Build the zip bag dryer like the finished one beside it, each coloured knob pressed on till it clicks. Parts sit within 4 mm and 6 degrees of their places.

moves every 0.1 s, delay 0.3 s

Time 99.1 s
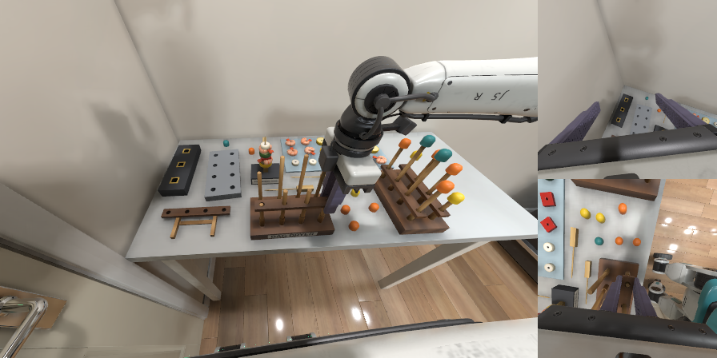C547 R535592311500600501508501400025e607519291 L445498362470582549585500552128e438478268

R499517500500499500500
R499522500
R500524500
R500518500e498505502
R500511500
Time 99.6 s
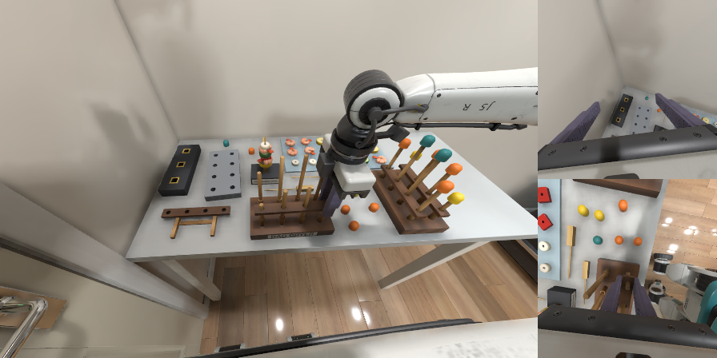C547 R534598311500600501508501400025e606522293 L445498362470582549585500552128e438478268

R500505500
hold
R500500500
hold
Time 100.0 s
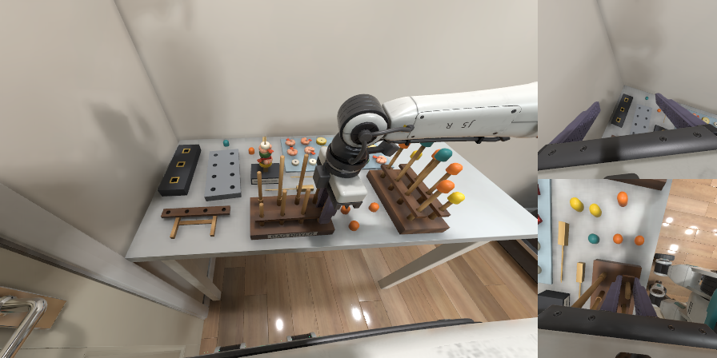C547 R534604311500600501509501400025e606524293 L445498362470582549585500552128e438478268

R500500500500500500510
R500500500501501500508
R500499500501501500512
hold
R500498500
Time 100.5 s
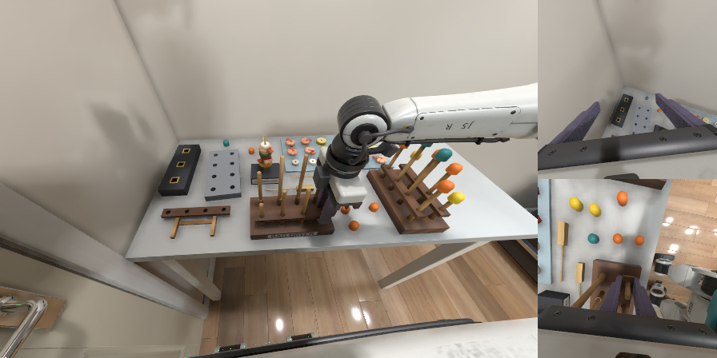C547 R534604311500600501508501400027e606524293 L445498362470582549585500552128e438478268

R500490500
R500479500
R500465500
R499455500
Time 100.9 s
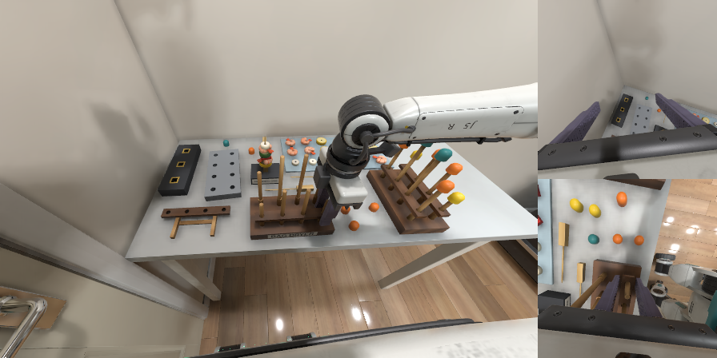C547 R534602311500600502508502400037e606523293 L445498362470582549585500552128e438478268

R499450500e498477494
R497450499e495476495
R489452496e491477498
R480459492499500501500
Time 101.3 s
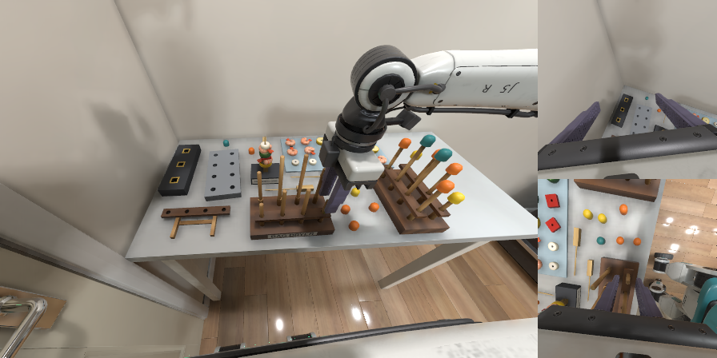C547 R534583311500600502508502400037e606515290 L445498362470582549585500552128e438478268

R467476488499500502500
R456494485500501503500
R452508485500501503500
R452516488499500504500e465497515
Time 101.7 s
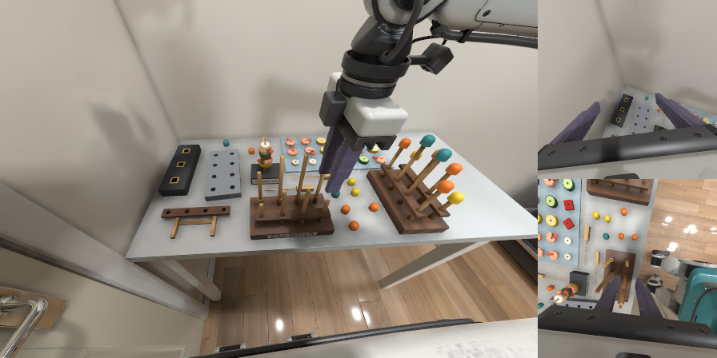C547 R525566308498600501508501400037e599506292 L445498362470582549585500552128e438478268

R452519494499500504500e464500515
R452519500499500504500e463504515
R452519508500500505500
R454520516500501505500
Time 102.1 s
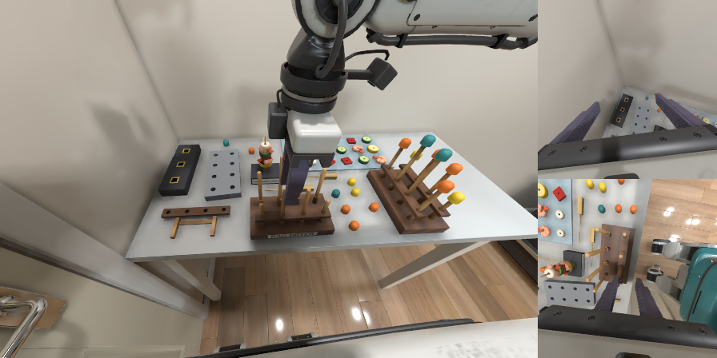C547 R504571303494600501507501400037e583504299 L445498362470582549585500552128e438478268

R457520522500501504500
R460520526500500504500
R463525526500500504500
R468532525500500504500
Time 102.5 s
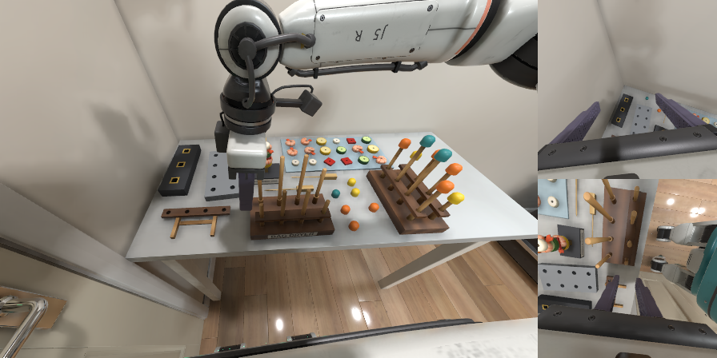C547 R483580309488599500506500400037e566509304 L445498362470582549585500553128e438478268

R476540520
R484544514501500502500
R492537508
R498526504
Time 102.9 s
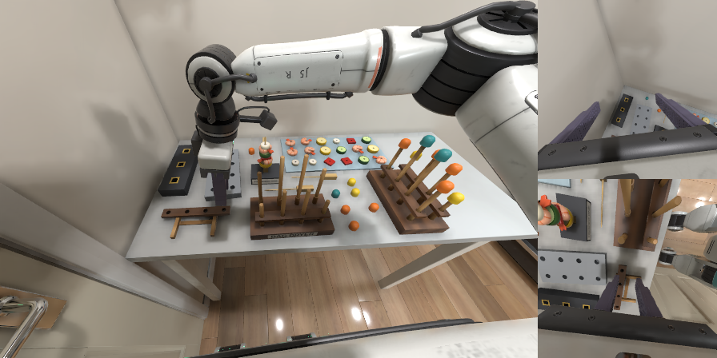C547 R469594318484599498506499400037e553520307 L445498362470582549585500552128e438478268

R500514501
hold
hold
R501500501
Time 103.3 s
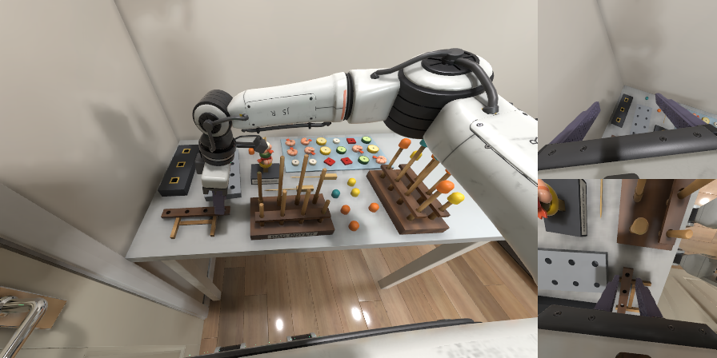C547 R466606320483599499506500400037e551526308 L445498362470582549585500552128e438478268

hold
hold
R500508500
R501516500
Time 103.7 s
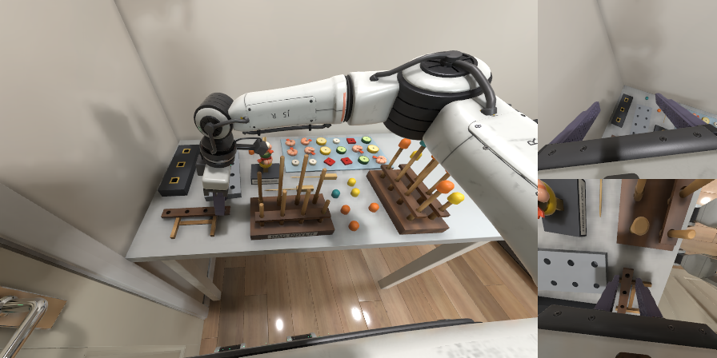C547 R467606320483599499506500400037e551526308 L445498362470582549585500552128e438478268

R501519500
R500517500
R500511500
Re499499500
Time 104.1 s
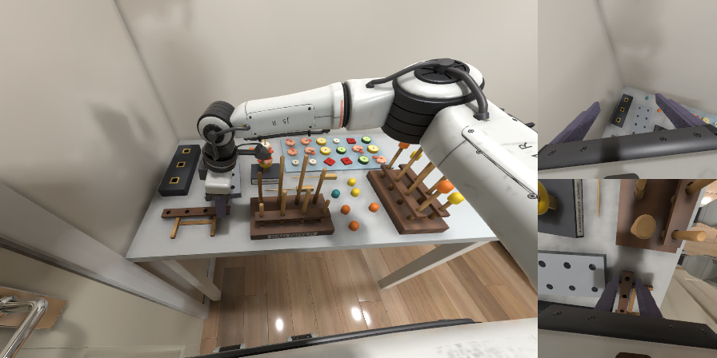C547 R467611320483599499506500400037e551529309 L445498362470582549585500552128e438478268

hold
R500499500500500501463
R500500500
hold
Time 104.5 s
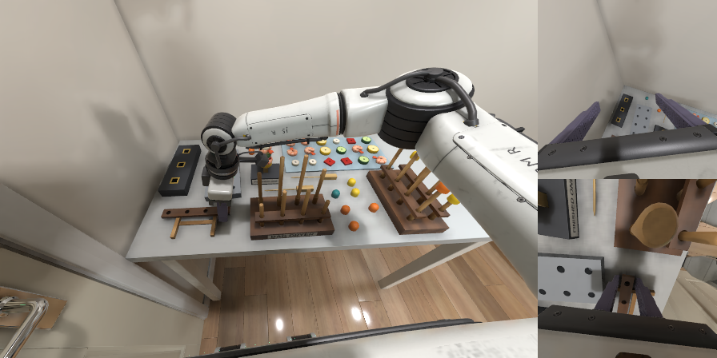C547 R467615320483599499506500400037e550530309 L445498362470582549585500552128e438478268

hold
hold
hold
R500490500
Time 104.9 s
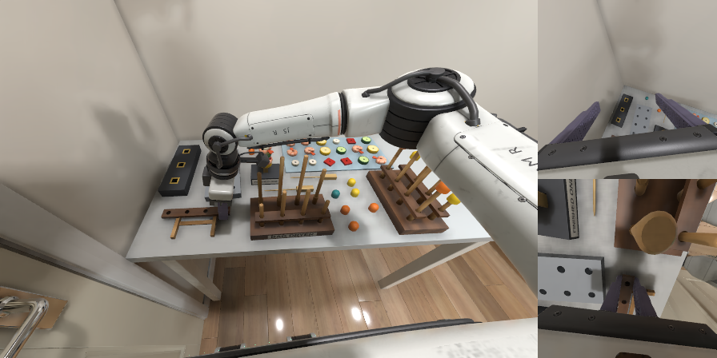C547 R467615321482598499506500400025e551531309 L445498362470582549585500552128e438478268

R500478500
R500464500
R500453500
R500448500
R500448500
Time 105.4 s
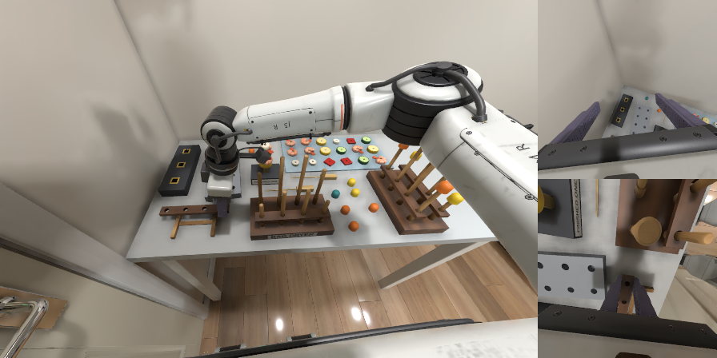C547 R467608321482598499506500400025e552526308 L445498362470582549585500552128e438478268

R502448500
R505449501
R513452501
R522457502e517478492
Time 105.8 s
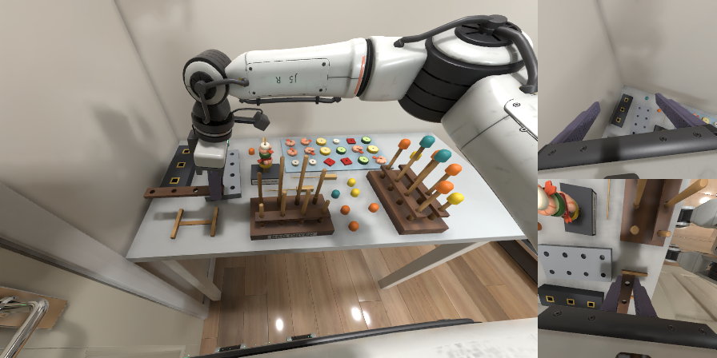C547 R467585320482598499506500400025e553515306 L445498362470582549585500552128e438478268

R534467502
R544478503
R550489504
R552496504
